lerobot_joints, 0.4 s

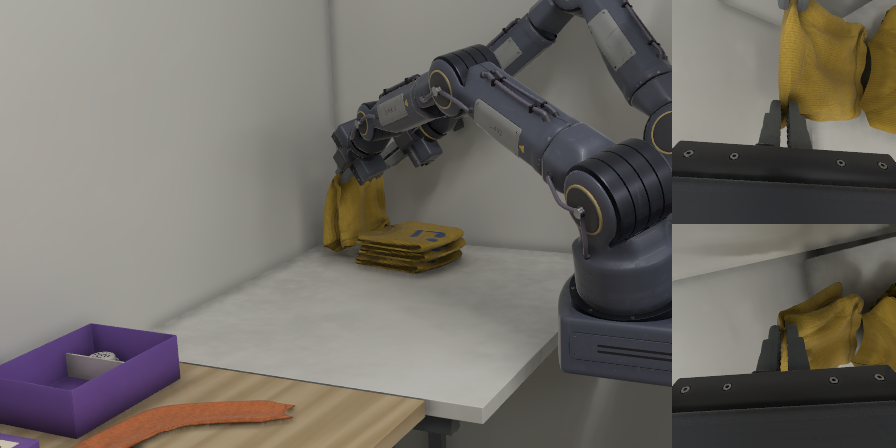R joints 12 38 -6 86 -20 -2 95, 689 -369 953, 80 -6 -60, -59 13 -80, 7. L joints -35 80 -6 38 -7 17 -79, 716 -258 953, 64 -52 -56, -58 14 -80, 6. Torso joints 500. Base. Camera -308 1589 1362, 48 -85 -23, -87 -48 -5
{"right_j1.pos": 12.4, "right_j2.pos": 38.4, "right_j3.pos": -5.6, "right_j4.pos": 86.2, "right_j5.pos": -20.5, "right_j6.pos": -2.1, "right_j7.pos": 95.1, "right_grip.pos": 6, "left_j1.pos": -35.1, "left_j2.pos": 80.2, "left_j3.pos": -6.4, "left_j4.pos": 38.2, "left_j5.pos": -7.3, "left_j6.pos": 17.2, "left_j7.pos": -79.0, "left_grip.pos": 6, "t1.pos": 499.6, "forward.pos": 0.0, "left.pos": 0.0, "turn_left.pos": 0.0}

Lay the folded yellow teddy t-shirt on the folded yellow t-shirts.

{"right_j1.pos": 10.8, "right_j2.pos": 34.9, "right_j3.pos": -8.1, "right_j4.pos": 93.2, "right_j5.pos": -19.4, "right_j6.pos": -4.4, "right_j7.pos": 94.6, "right_grip.pos": 6, "left_j1.pos": -37.9, "left_j2.pos": 74.7, "left_j3.pos": -9.0, "left_j4.pos": 50.8, "left_j5.pos": -7.3, "left_j6.pos": 11.6, "left_j7.pos": -75.8, "left_grip.pos": 6, "t1.pos": 499.6, "forward.pos": 0.0, "left.pos": 0.0, "turn_left.pos": 0.0}
